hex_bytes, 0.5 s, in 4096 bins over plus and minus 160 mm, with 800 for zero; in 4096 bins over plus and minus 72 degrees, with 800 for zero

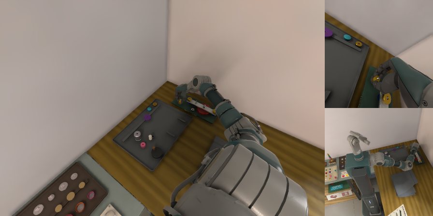R 111 641 640, 1 100 3, -66 -1 75, 8, tips 15 32 124, 25 55 126, 6 56 125, -10 43 56, -22 42 51. Base. Head -46 48. Camera 683, 0 75 67, 100 0 0

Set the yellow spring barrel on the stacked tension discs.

80A7FA810800800800E2E7F875E82A81F8758217FB869823800800800800800800800800800800800
